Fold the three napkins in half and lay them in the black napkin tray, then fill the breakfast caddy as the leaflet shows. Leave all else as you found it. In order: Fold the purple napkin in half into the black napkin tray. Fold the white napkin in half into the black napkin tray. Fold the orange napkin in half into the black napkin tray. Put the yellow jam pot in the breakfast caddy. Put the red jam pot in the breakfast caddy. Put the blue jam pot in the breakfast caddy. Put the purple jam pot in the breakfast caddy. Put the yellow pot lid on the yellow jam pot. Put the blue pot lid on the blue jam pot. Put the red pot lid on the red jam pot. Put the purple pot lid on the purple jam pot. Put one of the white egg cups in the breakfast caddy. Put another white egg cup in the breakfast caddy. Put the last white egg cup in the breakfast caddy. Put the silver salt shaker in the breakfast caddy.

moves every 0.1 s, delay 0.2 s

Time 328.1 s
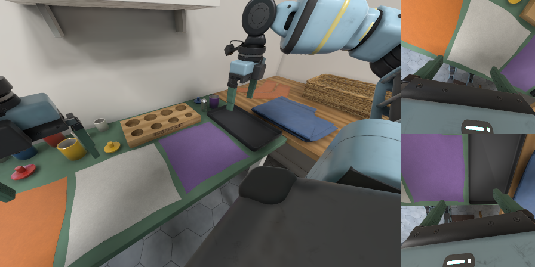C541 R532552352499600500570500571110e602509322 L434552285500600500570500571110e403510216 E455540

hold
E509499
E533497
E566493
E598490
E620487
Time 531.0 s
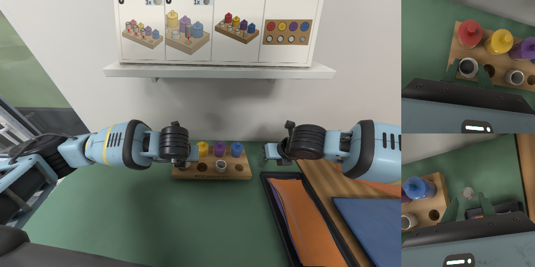C543 R567607335501588547600500497046e624539262 L486606332501588547600501497041e409565303 E508542

L519502499
L512502500
L509502500
L505502499
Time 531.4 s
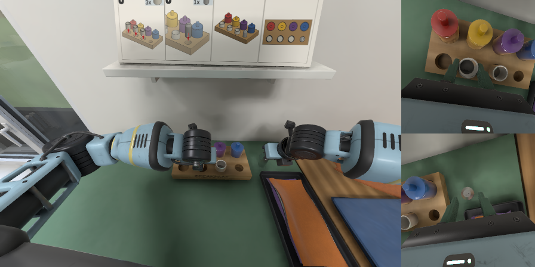C543 R567607335501588547600500497046e624539262 L498607331501588547600501497041e421566305 E508542

hold
hold
hold
hold
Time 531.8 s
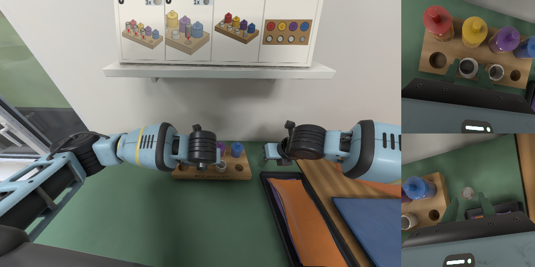C543 R567607335501588547600500497046e624539262 L500608330501588547600500497041e423567306 E508542

L500501500
hold
L500501500
L500502500
L500503500
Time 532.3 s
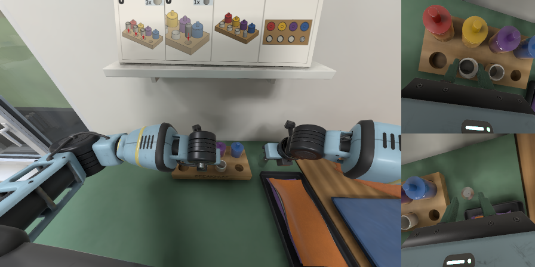C543 R567607335501588547600500497046e624539262 L500608330501588547600500497041e423567306 E508542

L500503500
L500504500
L500505500
L500505500
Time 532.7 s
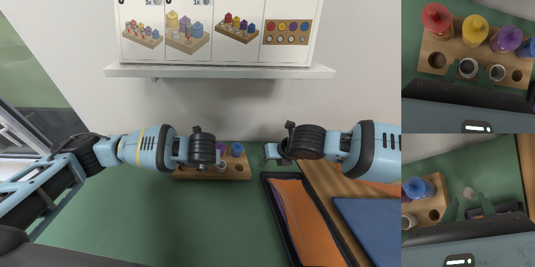C543 R567607335501588547600500497046e624539262 L500610331501588547600500497041e423567305 E508542

L500506500
L500507500
L500508500
L500508500
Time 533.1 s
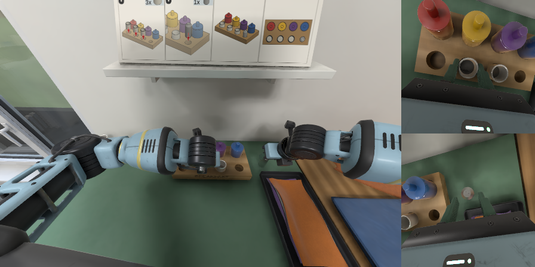C543 R567607335501588547600500497046e624539262 L500612331501588547600500497041e423568305 E508542

L500505500
hold
hold
L500501500500500500513
L500500500
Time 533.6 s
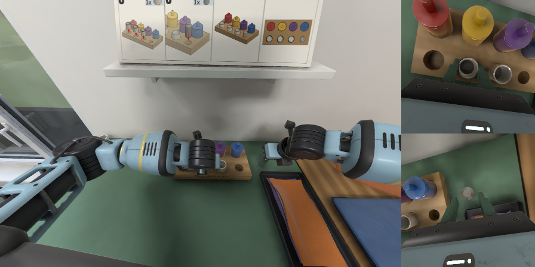C543 R567607335501588547600500497046e624539262 L500615331501588547600500497041e423570305 E508542

hold
hold
hold
hold
L500489494
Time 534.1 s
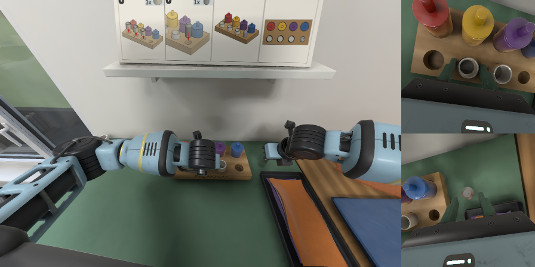C543 R567607335501588547600500497046e624539262 L500615331501588547600500497054e423570305 E508542

L500478488
L500478488
L498485493
L491491498
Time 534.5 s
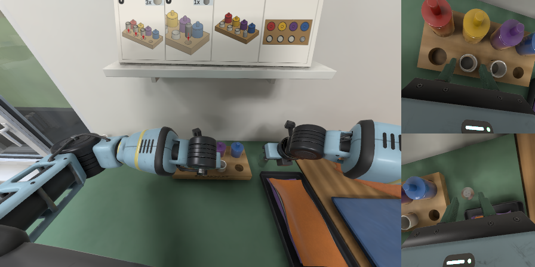C543 R567607335501588547600500497046e624539262 L500609327501588547600500497054e423568305 E508542

L481496502
L467499506
L456499508
L452499508
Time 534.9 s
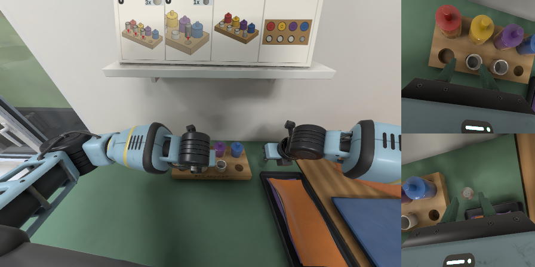C543 R567607335501588547600500497046e624539262 L494605327501588547600500497054e419565305 E508542

L453499509
L456500511499499500500
L460501513499498500500
L461501516500498500500
